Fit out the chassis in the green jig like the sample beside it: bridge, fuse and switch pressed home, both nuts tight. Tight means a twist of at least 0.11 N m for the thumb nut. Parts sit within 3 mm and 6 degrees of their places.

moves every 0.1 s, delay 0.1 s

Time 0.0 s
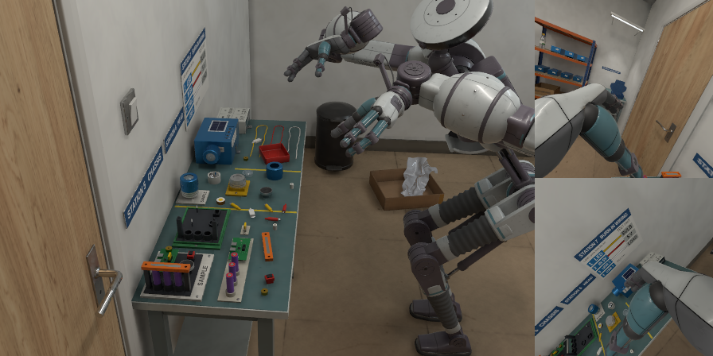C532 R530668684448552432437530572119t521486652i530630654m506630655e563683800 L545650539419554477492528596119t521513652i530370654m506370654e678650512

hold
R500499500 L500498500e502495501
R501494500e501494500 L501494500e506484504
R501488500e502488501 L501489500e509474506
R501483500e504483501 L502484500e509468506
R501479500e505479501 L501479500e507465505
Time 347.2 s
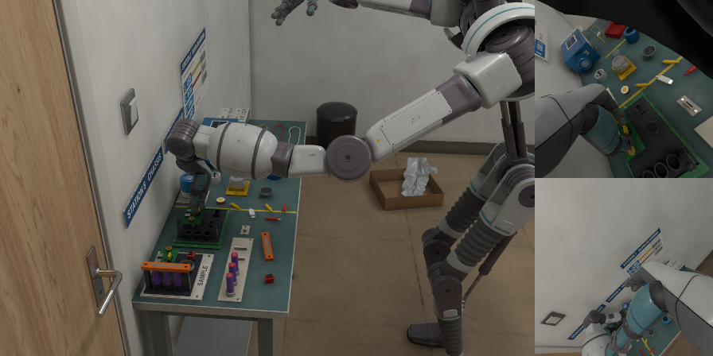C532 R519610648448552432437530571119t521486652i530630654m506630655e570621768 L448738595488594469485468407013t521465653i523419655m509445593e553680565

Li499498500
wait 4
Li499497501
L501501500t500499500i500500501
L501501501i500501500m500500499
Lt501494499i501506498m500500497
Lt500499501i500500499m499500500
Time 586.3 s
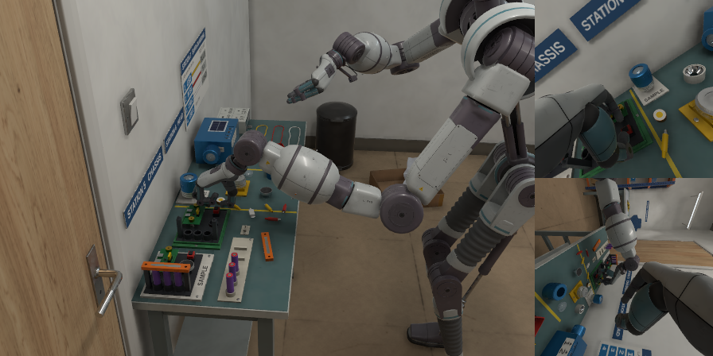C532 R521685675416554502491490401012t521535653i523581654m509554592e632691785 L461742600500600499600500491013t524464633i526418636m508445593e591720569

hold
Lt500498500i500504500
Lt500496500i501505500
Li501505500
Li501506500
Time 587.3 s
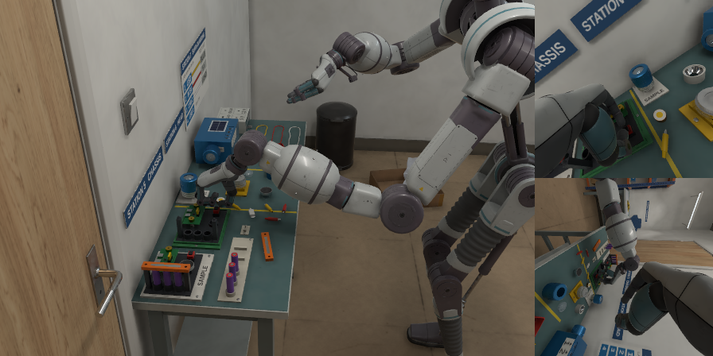C532 R521685675416554502491490401012t521535653i523581654m509554592e632691785 L461742600500600499600500491001t524458633i527429636m508445593e591720568

Lt500500499i500502499
L500501500t501498498i501504498m500500498
L500503500t500498500i500500499m501500500
L500506500t500498500i500501499m500500499
L500507500t500499501i500498501m500500501
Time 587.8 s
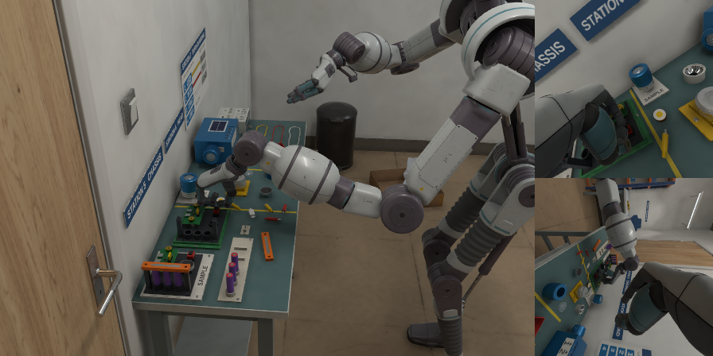C532 R521685675416554502491490401012t521535653i523581654m509554592e632691785 L461742600500600499600500491000t524455632i527431635m509445592e592721568

L500509500i500499501
L501512500
L501517500t500500501i499498502
L501521500
L500524500500500499500t500500501i499499502
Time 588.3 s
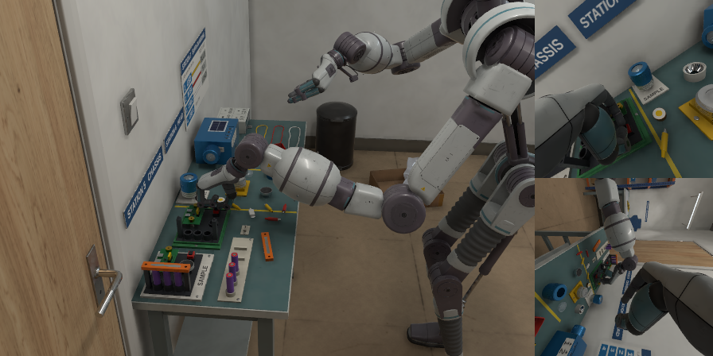C532 R521684675416554502491490401012t521535653i523581654m509554592e632691785 L461744600499600499600501491000t524454632i528431633m508445593e592721569

L500526500t500497500i500502501m500500497
L501527500t501495499i501504500m500501496
L501527500t501496501
Li500503502m500500496
Lm500500496
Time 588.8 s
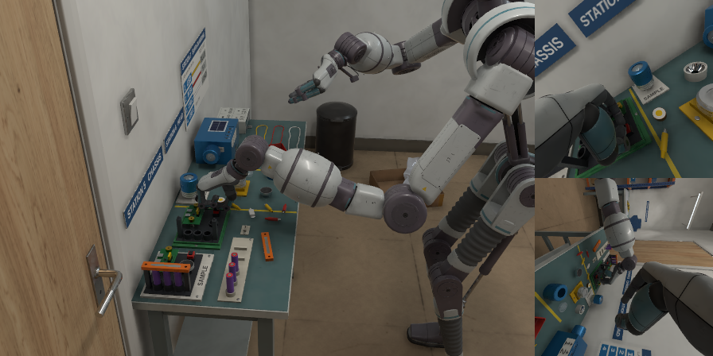C532 R522685675416554502491490401012t521535653i523581654m509554592e632691785 L461745599498600500600502491000t524452628i529432630m508446589e593721569

hold
Lm500500496
hold
L501525500m500500496
L501520500
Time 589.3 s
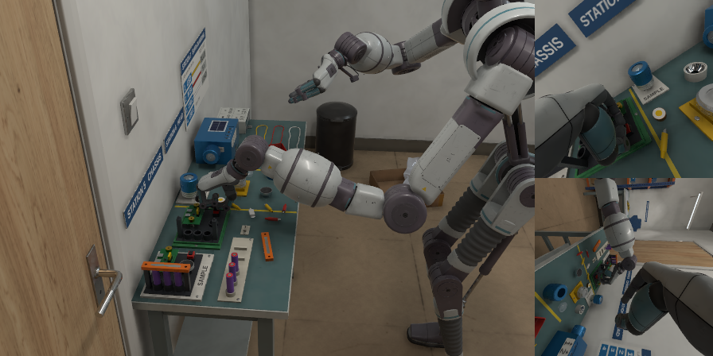C532 R522685675416553502491490401012t521535653i523581654m509554592e632691785 L461745600498600500600502491000t524452628i528432630m509446583e593721569

L501513500t501497502m500500497
L501507500t501501503i499498503m500500501
L501501500t501508504i498491504m500500508
L501496500t501513504i498486504m500502510
L501491500t500506503i498493504m500500505
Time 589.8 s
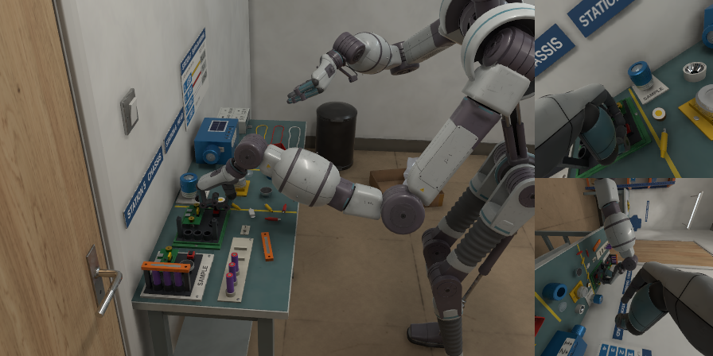C532 R521685675416554502491490401012t521535653i523581654m509554592e631691785 L461744600500600499600500491000t524453630i528432632m509446583e592721569

L501492500t500505502i500497502m500499505
Lt500504500i500497500
L500501500t500506500i499494500
hold
hold
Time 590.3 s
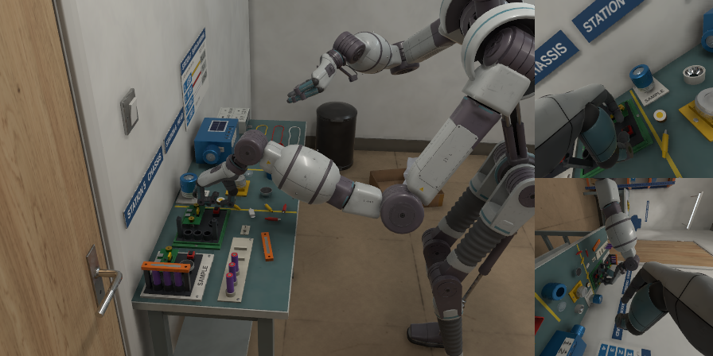C532 R521684675416554502491490401012t521535653i523581654m509554592e631691785 L461741600500600499600500491013t524465633i526418636m509446592e592721568

L501503500
L501508500
L500513500
L500513500
L500509500
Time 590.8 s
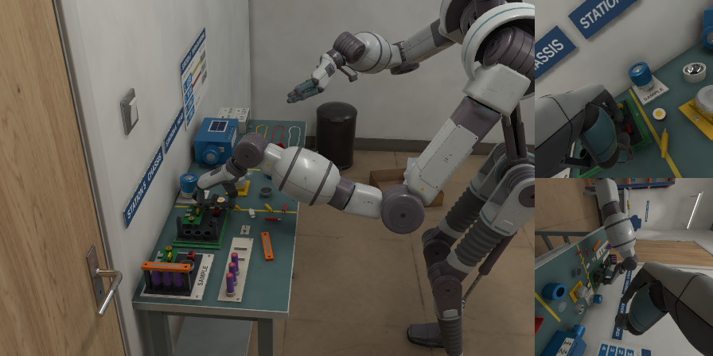C532 R521684675416554502491490401012t521535653i523581654m509554592e631691785 L461744600500600499600500491015t524466633i525417636m509446592e592721569

hold
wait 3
Li500499499
hold
Lt500496500i500504500
Lt500495500
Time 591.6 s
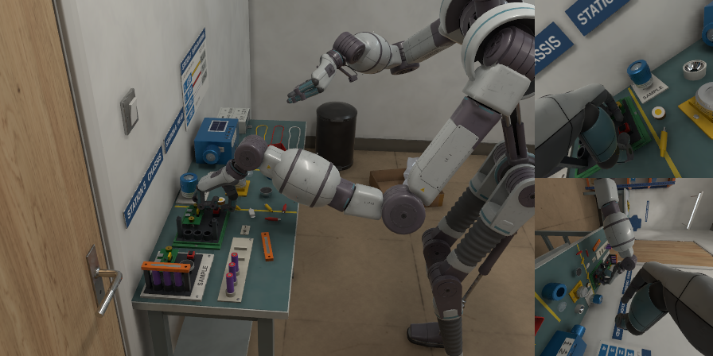C532 R521684675416554502491490401012t521535653i523581654m509554592e631691785 L461745599499600499600500491015t524466633i526417635m509446592e593721569

Li500504501
Li501505500
Lt500499500i501505500
Lt500499500i501505500
Lt500497500i500505500
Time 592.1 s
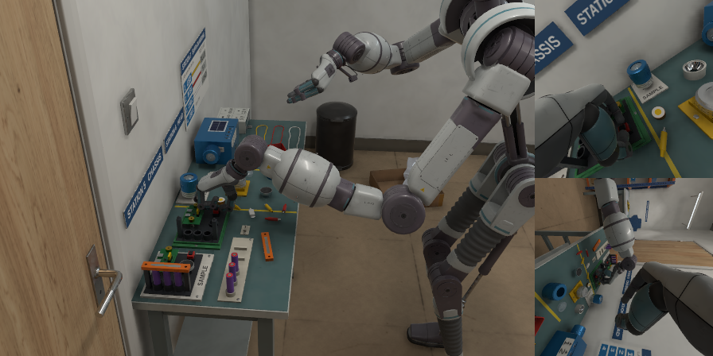C532 R521685675416554502491490401012t521535653i523581654m509554592e632691785 L461745600500600499600500491006t524461633i527424635m509446592e593721569

Lt500497500i500505500
Lt500496500i500500499
Lt500500499i500502499
Lt500500499m500500498
Lm500500497
Lm500500497
L501500500m500500498
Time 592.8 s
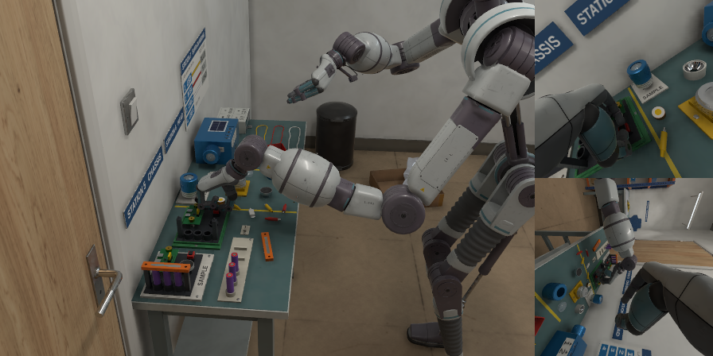C532 R521685675416554502491490401012t521535653i523581654m509554592e632691785 L461745600500600499600500491003t524460633i527428636m509446590e592721569

L501498500
L500497500m500500499
L500497500
Lt500498500i500503499
hold
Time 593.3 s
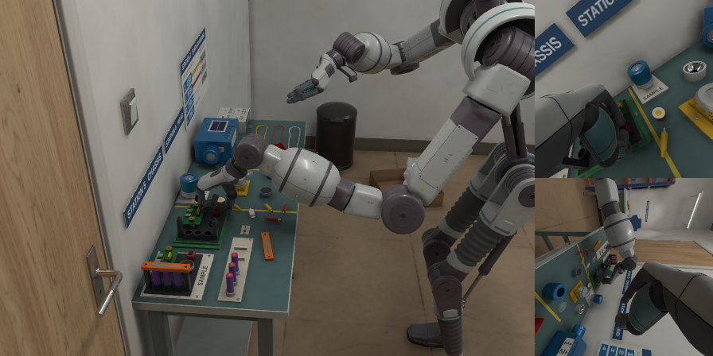C532 R521685675416554502491490401012t521535653i523581654m509554592e632691785 L461745600500600499600500491003t524460633i527428636m509446588e592721569

hold
L500493500t500499499i500501499
L501486500t500500499i500500499
L504478502500499500500t500501500i500499500
L509478505500498500500t500505500i499494500m500500502
L511481508500498500500t500508501i499491500m500500503
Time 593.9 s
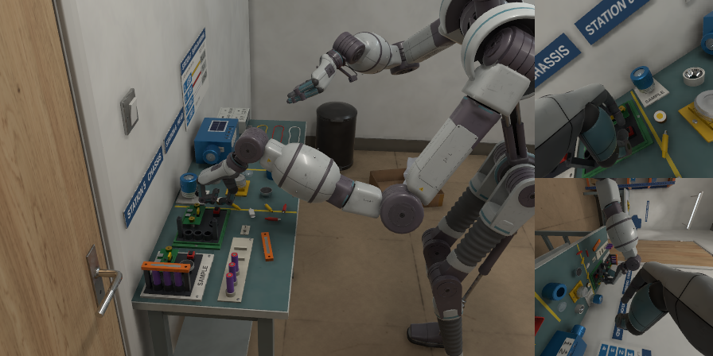C532 R521685675416554502491490401012t521535653i523581654m509554592e632691785 L462738600500600499600500492003t524460633i527427636m509446588e591721568

L510488507500498500500t500506500i499492499
L506495505t500503500m500500503
Lt500499500i500498500
Lt500499500
hold
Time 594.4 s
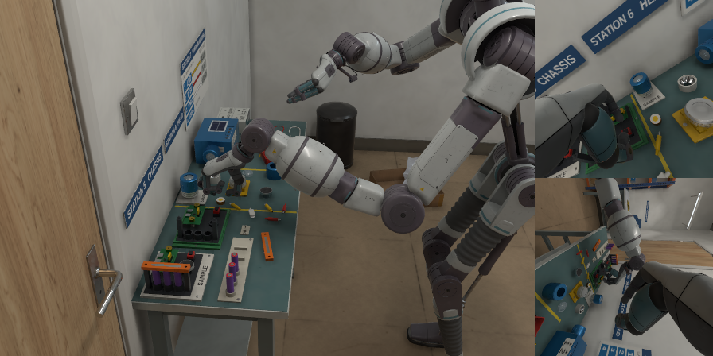C532 R521685675416554502491490401012t521535653i523581654m509554592e632691785 L465734603499600499600501494013t524466633i526418635m509446593e592721570

hold
Lt500501502i499499503
Lt501507509i497489512
Lt501525519i496472518
Lt502539517i497461513
Lt500537508i499468504
Lt497524500i500485500
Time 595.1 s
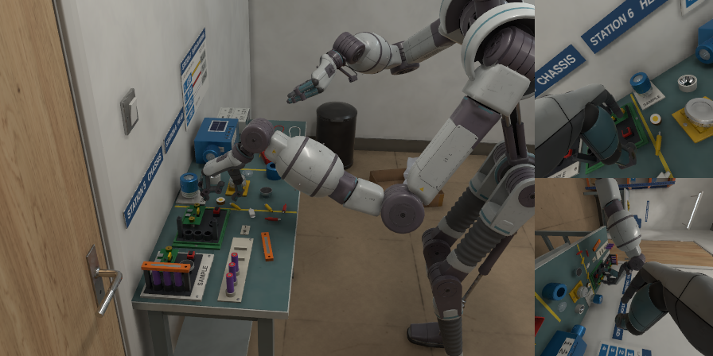C532 R521685675416554502491490401012t521535653i523581654m509554592e632691785 L465734603499600499600500494052t525490652i521389654m509446593e592721570

Li500493499
Lt497504499
hold
L502500500500499500500t499493501i500503501
L504499502t500489502i500506502
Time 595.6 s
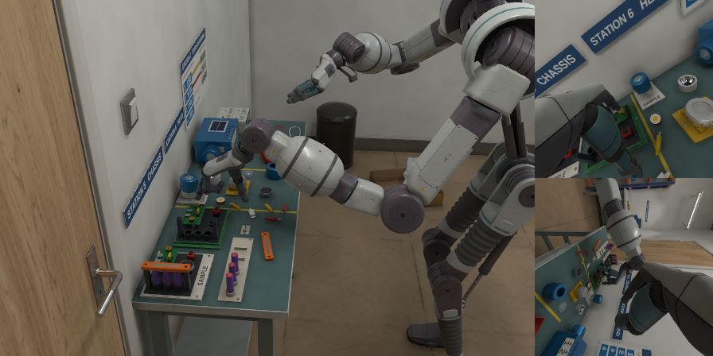C532 R521685675416554502491490401012t521535653i523581654m509554592e632691785 L465734603499600499600500494085t521513652i521371653m509446593e592721570

L507498504500498501500t500487501i500509502
L509497506500498501500t500488500i500511501
L513497508500498500500t500490500i500511500e507504498
L515496510500498500500t500491500i500509500e506503495
L518496512500497500500t500490500i500509500e508503492
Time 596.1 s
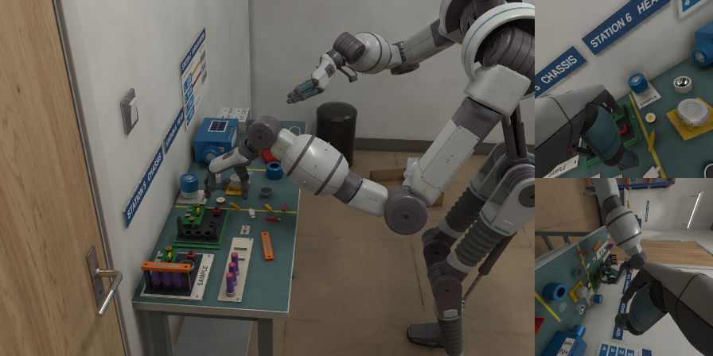C532 R521685675416554502491490401012t521535653i523581654m509554592e632691785 L470733605499600499600501497058t522495653i521387655m509446593e595723570

L522496514500497500500t500489500i500510500e510504494
L524495515500497500500t500490500i500509500e511506499
L525496516500497500500t500498500i500509500
L524497516500497500500t500499500i500504500
L524496516500497500500t500498500i500504500e511506503
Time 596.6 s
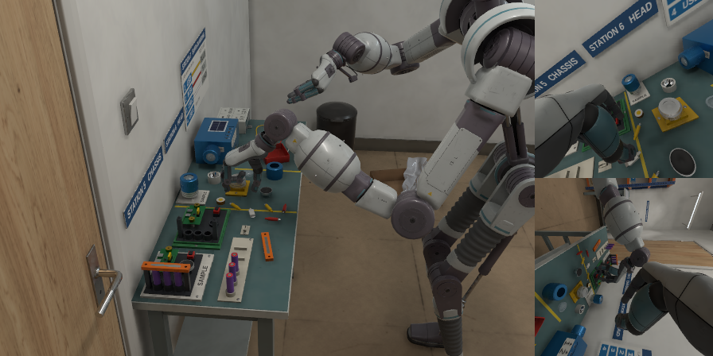C532 R521685675416554502491490401012t521535653i523581654m509554592e632691785 L481731613498600499600502503039t522483654i521401655m509446593e600726569

L524496516500497500500i500503500e508502493
L525498516500497500500t500497499i500506499e507501490
L525499516500497500500t501485498i502517497m500500497e509504498
L524501516500496500500t500499500i500499500m499500500e512507506
L523502515500497500500m500500501
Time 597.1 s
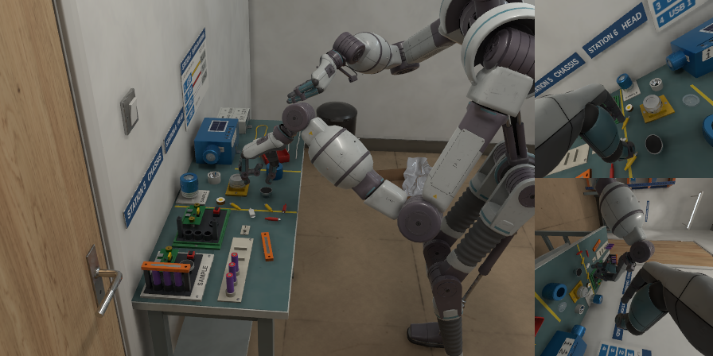C532 R521685675416554502491490401012t521535653i523581654m509554592e632691785 L493729621497600499600503508024t522474652i523413653m509446591e606728568

L520503513500497500500i499491501
L516506510
L512508509500498500500e506502498
L508508505500498500500e502500494
L504508502e502500495
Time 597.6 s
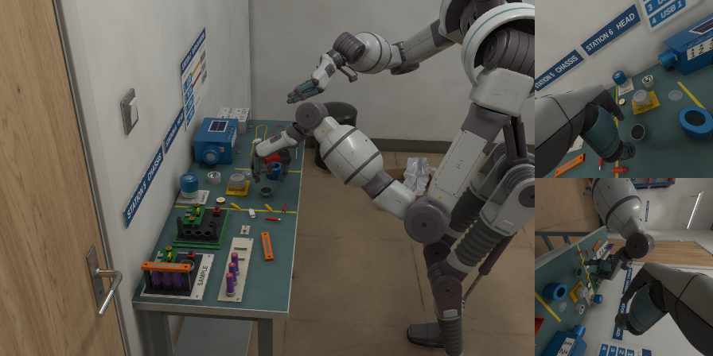C532 R521685675416554502491490401012t521535653i523581654m509554592e631691785 L502732627496600499599504513034t522479653i522404655m509446593e612731570

L502506501
hold
L500501500
L500501500
hold
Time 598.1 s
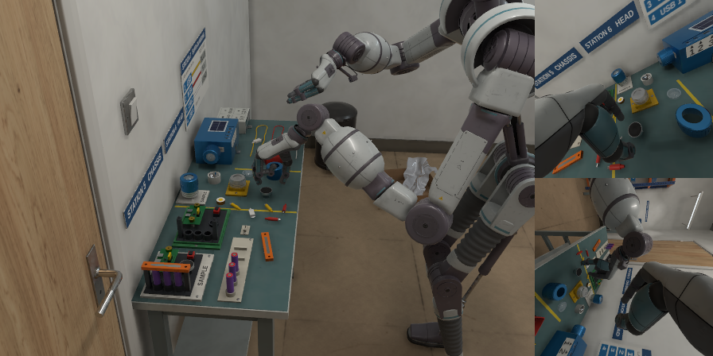C532 R521685675416554502491490401012t521535653i523581654m509554592e631691785 L502734627496600499599504513034t522479653i522404655m509446593e613731569

hold
hold
hold
L500499500
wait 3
L493512504500499499500
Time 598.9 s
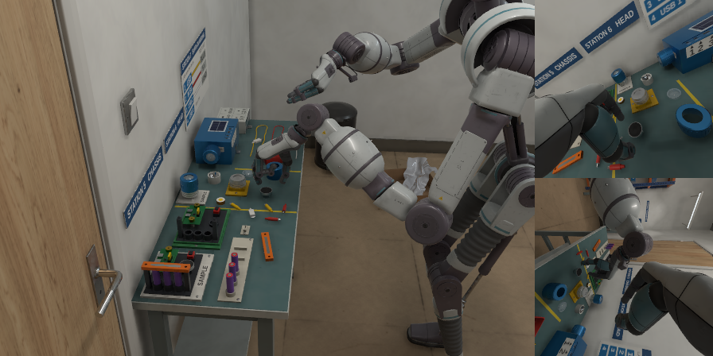C532 R521685675416554502491490401012t521535653i523581654m509554592e631691785 L502734627496600499599504513034t522479653i522404655m509446593e613731569

L487523508
L488526507
L495519503
L500513500
L501509500
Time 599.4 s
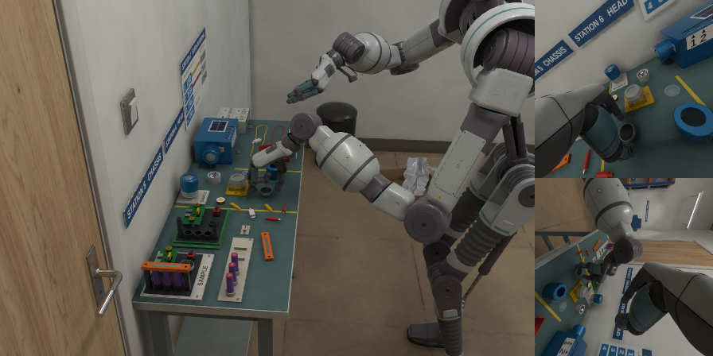C532 R521685675416554502491490401012t521535653i523581654m509554592e631691785 L499743629497600499599503514034t522479653i522404655m509446593e613732571

L500506499
L500504500
hold
hold
Lt500497500i500502500
Lt500494500i500505500
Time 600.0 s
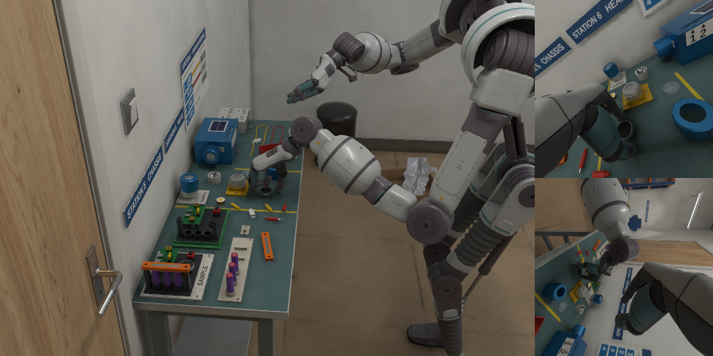C532 R521685675416554502491490401012t521535653i523581654m509554592e631691785 L499745629497600499599503514034t522479653i522404655m509446593e614732571

hold
Lt500495500i501505500
Lt500496500i501505500
Lt499496500i500505500
Lt499496500i500505500
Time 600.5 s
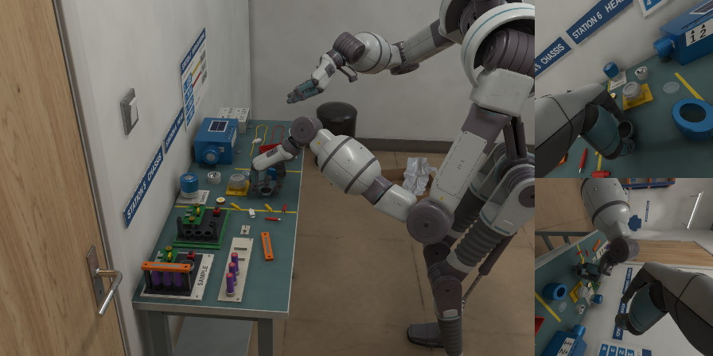C532 R521685675416554502491490401012t521535653i523581654m509554592e631691785 L499745629497600499599503514023t522472653i523412655m509446593e614732571

Lt499496500i500505500
Lt501497499i501503499m500500499
Lt501492498i501507498m500500496
Lt502488497i502511497
Lt501489498m500500496
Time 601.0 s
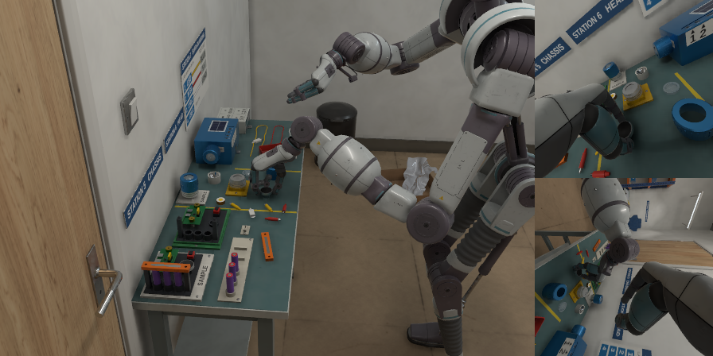C532 R521685675416554502491490401012t521535653i523581654m509554592e631691785 L499745629497600499599503514019t521470653i523414654m509446590e614732571

Lt501489498i501511498m500500496
Lm500500496
Lm500500496
hold
L500497500m500500496
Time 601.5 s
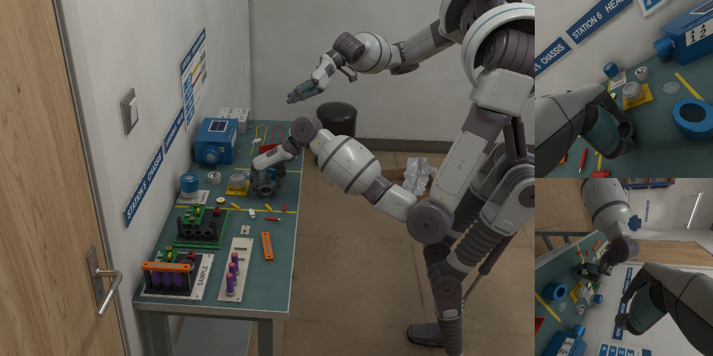C532 R521685675416554502491490401012t521535653i523581654m509554592e631691785 L499745629497600499599503514019t521469653i522414654m509446585e614732571

L500492500
L498486498500499500500m500500496
L495481495500496500500e486494497
L487478487500491500500m500499498e479490495
L477477475499486500500e471486491
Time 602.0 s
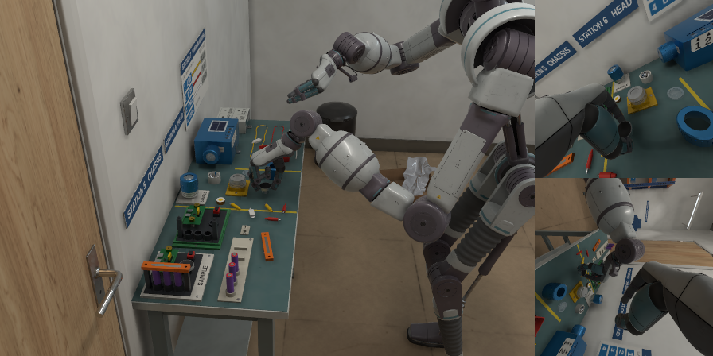C532 R521685675416554502491490401012t521535653i523581654m509554592e631691785 L498739628497600499598503518019t521469653i522414654m509446579e612731571

L468480466500484500500e470485494
L463483460500482500500e471486498
L460486458500482500500
L460489458499482500500
L460493457499482500500
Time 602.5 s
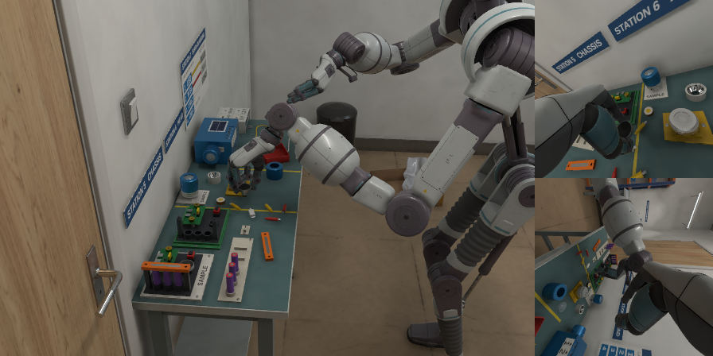C532 R521685675416554502491490401012t521535653i523581654m509554592e632691785 L481730610498600498589503545019t521469653i522414654m509445579e598724569

L460496457499481500500
L462502460499482500500
L466508464499482501500e478485504
L476514474499486501500
L487518486499491501500
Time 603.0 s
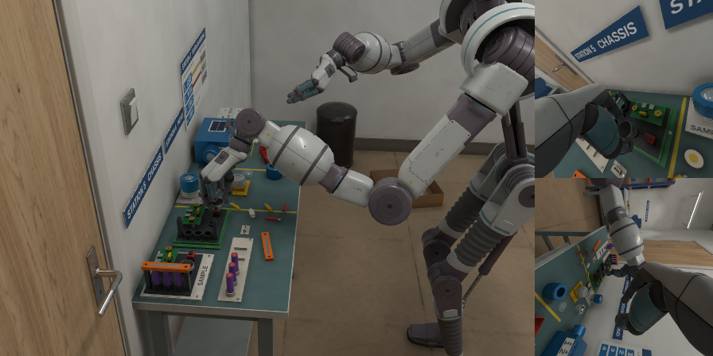C532 R521685675416554502491490401012t521535653i523581654m509554592e632691785 L463731589499600497570503571019t521469653i522414654m509445579e585717572

L496516496
hold
L500502500500500501500
hold
hold
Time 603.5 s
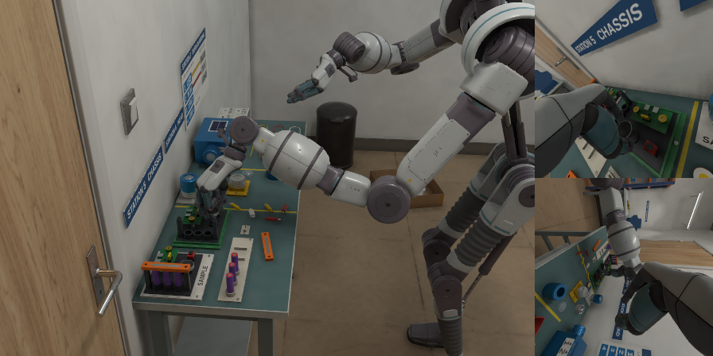C532 R521685675416554502491490401012t521535653i523581654m509554592e632691785 L460736587498600497567503575019t521469653i522414654m509445579e584716573

L501504501
L502507501501500500500
L502509501
L500507500
L500506500
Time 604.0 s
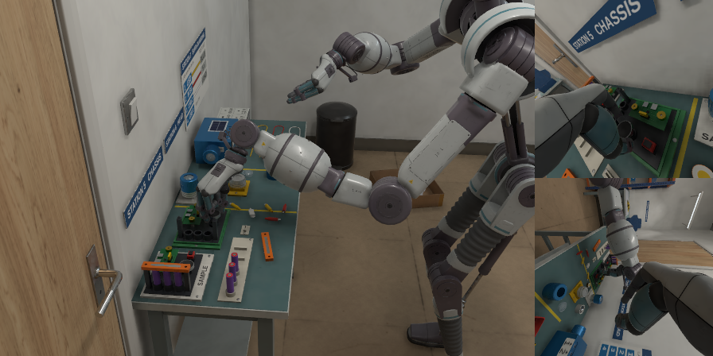C532 R521685675416554502491490401012t521535653i523581654m509554592e632691785 L461738587498600498567503575019t521469653i522414654m509445579e585717573

L500505500
L500505500
L500504500
L500503500
hold
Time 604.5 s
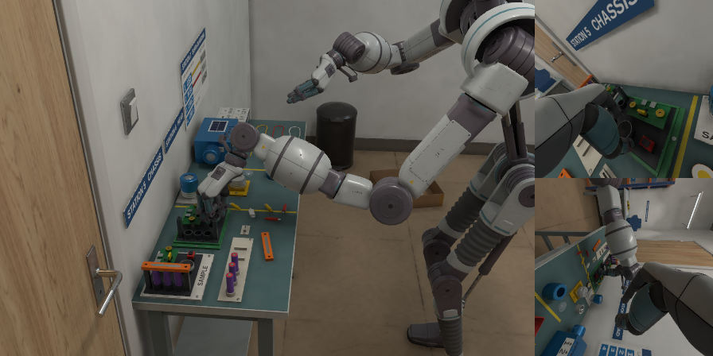C532 R521685675416554502491490401012t521535653i523581654m509554592e632691785 L461741587498600498567503575019t522469653i522414654m509445579e585717573

hold
hold
L500502500
L500504500t501492498i501508498
Lt500497500i500503500
Lt500501500i500499500
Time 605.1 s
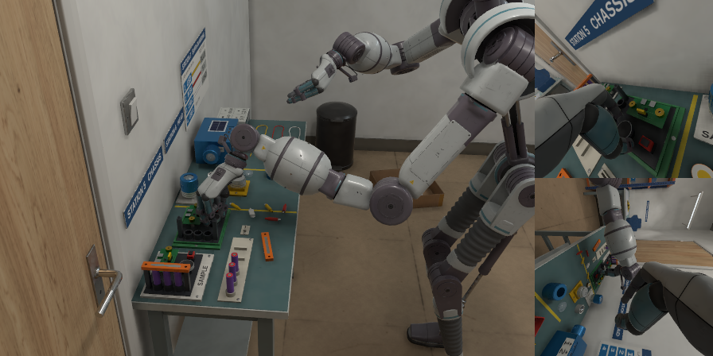C532 R521685675416554502491490401012t521535653i523581654m509554592e632691785 L461742587498600498567503575019t522469653i522414654m509445579e586718573

hold
Lt500501500i500499500
Lt500501500
Lt500503500i499497500
Lt500505500i499495500m500501504
Lm500501508
Li500498500m500502509
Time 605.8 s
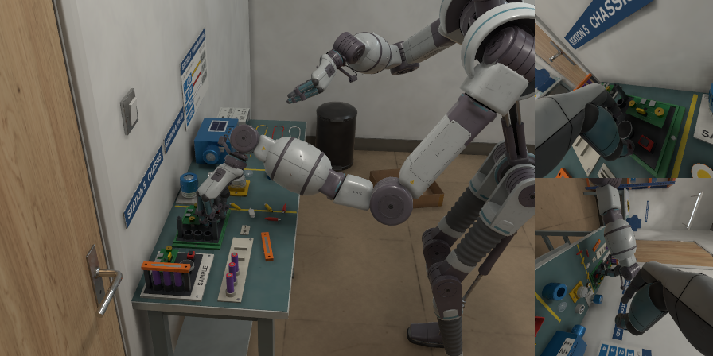C532 R521685675416554502491490401012t521535653i523581654m509554592e632691785 L461742587498600498567503575027t521474653i522409655m509445581e586718573

Lm500500508
Lm500499506
hold
Lm500500502
hold
hold
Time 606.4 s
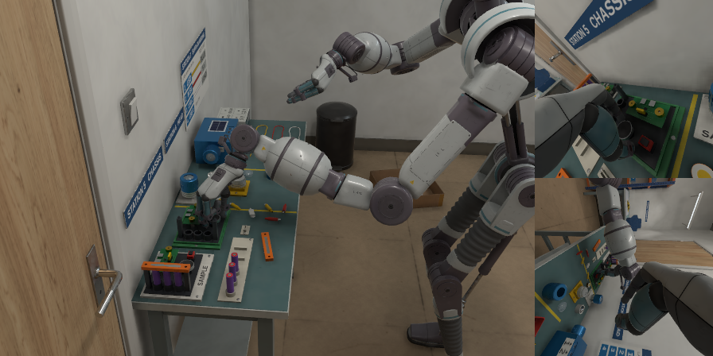C532 R521685675416554502491490401012t521535653i523581654m509554592e632691785 L461742587498600498567503575029t521476653i522408655m509446592e586718573

L500492500
L501483499501500501500t500498500i500502500m500500501
L502470492503501503500t500495500i500505500
L506464483506501505500t500495500i500505500e506501482
L511464468509502508500t500495500i501505500
L515470456511502510500t500497499i500504499
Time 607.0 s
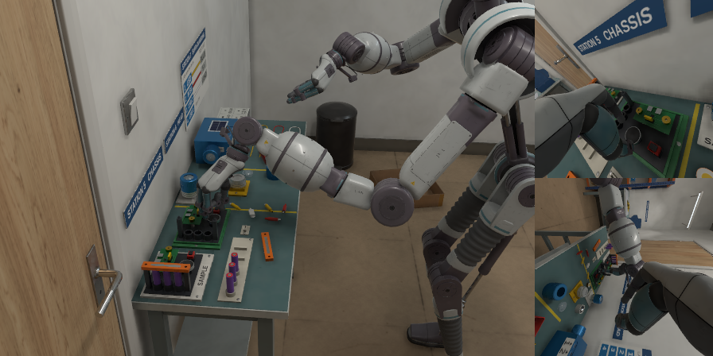C532 R521685675416554502491490401012t521535653i523581654m509554592e632691785 L461734586496600500567503574024t521473653i522411655m509446593e586717570

L517479448512502511500t501483496i502517496m500500497
L517483445512502511500t500499500i500501500m499500500
L518488444512502510500t501491498i501508498m500500499
L518491443512502510500t500507502i499493502m500500501e537508467
L518494443512502510500e538506468
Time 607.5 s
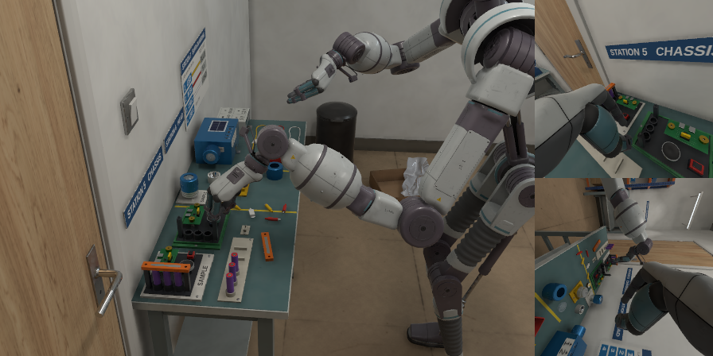C532 R521685675416554502491490401012t521535653i523581654m509554592e632691785 L469720561477595521570501572010t522463652i523421653m508446592e602723554

L518497442512502510500t499507502
L517498442513502510500
L518502443513502510500
L518505443513502511500
L517508444513502511500
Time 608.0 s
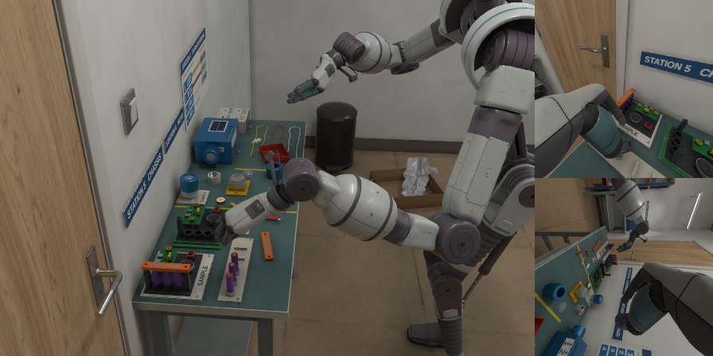C532 R521685675416554502491490401012t521535653i523581654m509554592e632691785 L478718533463583542573498568018t521469654i523416655m509446592e620725541

L516511448513502510500
L513513455512502509500
L509515469509501507500
L505513483507501506500
L502508494
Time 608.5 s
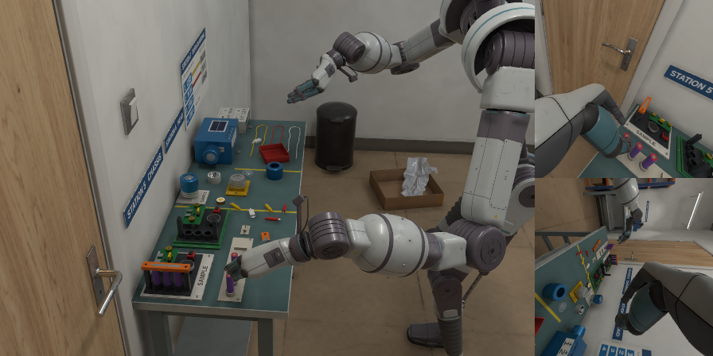C532 R521685675416554502491490401012t521535653i523581654m509554592e632691785 L485722510452565559576497565018t521469654i523416655m509446592e632725534

L501504499
hold
hold
hold
L503495500
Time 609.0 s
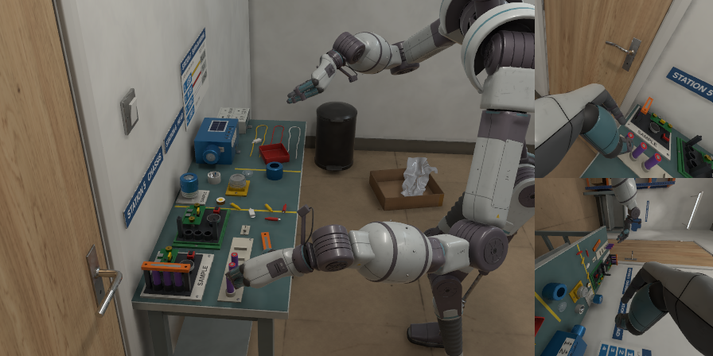C532 R521685675416554502491490401012t521535653i523581654m509554592e632691785 L485724509451562561576497564018t521469654i523416655m509446592e634726535

L506489500
L511480500
L514475501
L516473501
L516475500
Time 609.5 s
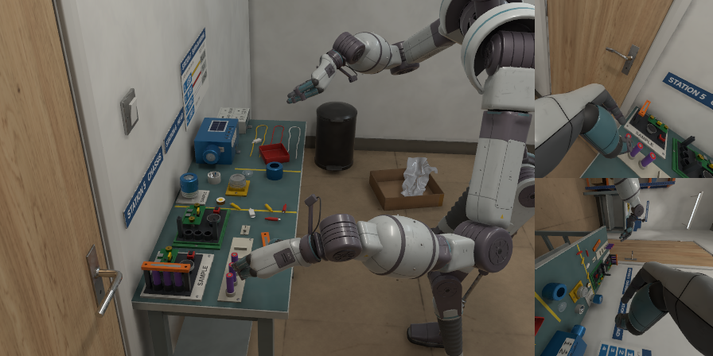C532 R521685675416554502491490401012t521535653i523581654m509554592e632691785 L490716509451562561576497565018t521469654i523416655m509446592e636725533

L514481500
L510489500
L505496501
hold
L500500500
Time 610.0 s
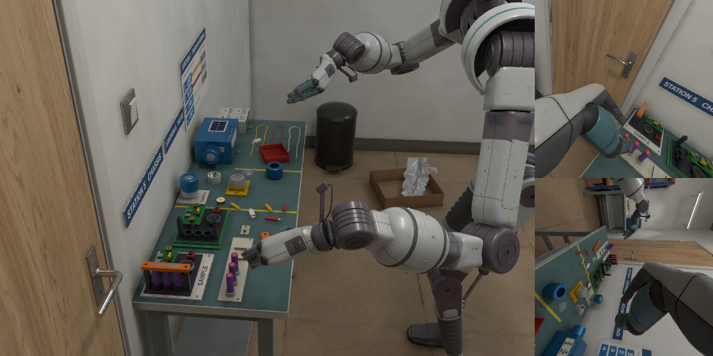C532 R521685675416554502491490401012t521535653i523581654m509554592e632691785 L495709510451562561576497565018t521469654i523416655m509446592e640725531

hold
hold
L497504500
L492510500
L487517500
L484522499
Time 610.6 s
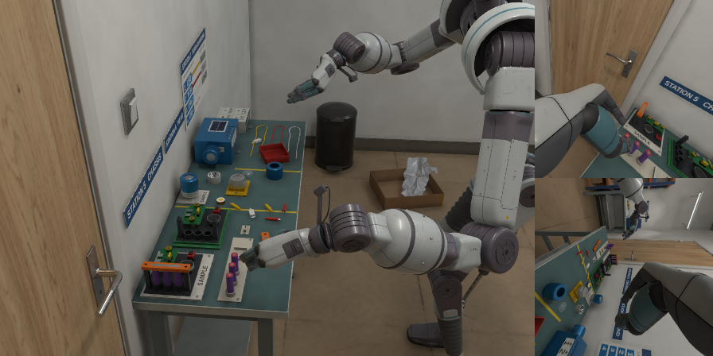C532 R521685675416554502491490401012t521535653i523581654m509554592e632691785 L494710509451562561576497564018t521469654i523416655m509446592e639725531

L483525499
L484525499500499500500
L488521500
L493515500
L497507500
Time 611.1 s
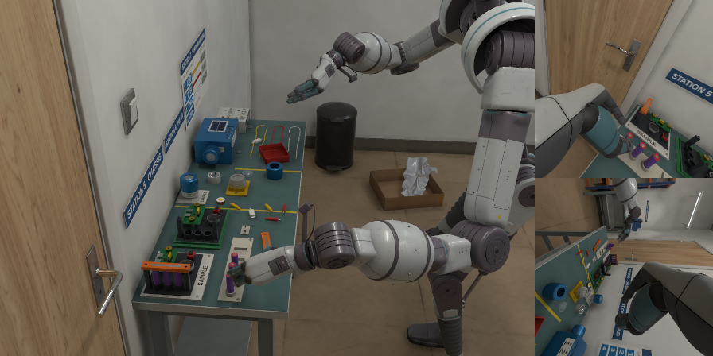C532 R521685675416554502491490401012t521535653i523581654m509554592e632691785 L486722509451562561576497564018t521469654i523416655m509446592e635725534

hold
hold
hold
L493512505e495503508
L486522511e490505513
L482526516e488505515
